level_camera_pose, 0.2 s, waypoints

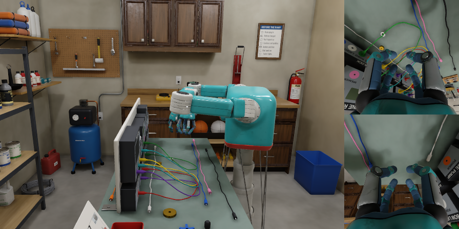R 24 483 1567, -7 98 21, -75 -18 64, 31, tips 0 -22 123, 23 0 123, 0 22 123, -22 0 123. L 81 433 1356, -12 98 -16, 98 14 15, 32, tips 0 22 123, 23 0 123, 0 -23 123, -23 0 123. Base. Camera 626, 0 24 97, 100 -2 0
R506621642493598521425482564031t500500500i500500500m500500500r500500500 L520608589488598484598514515032t500500500i500500500m500500500r500500500 B500500500

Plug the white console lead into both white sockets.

R506631641493598521425481563031i501500500m500501500r499500500 L521618589488598484598514516033i501500500 B497500502
